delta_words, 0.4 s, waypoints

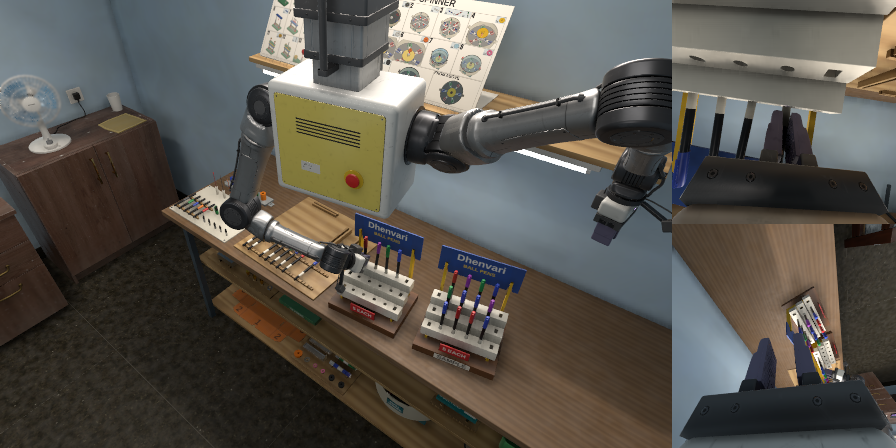R 602 638 740, 0 100 0, -74 0 -67, 24. L 85 1011 1052, 57 58 59, -72 0 70, 8. Base. Camera 1171, -1 63 78, 100 1 0

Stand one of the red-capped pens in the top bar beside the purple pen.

R right 0 ccw 1 L down 3 tipaway 0 open 15 B500500500
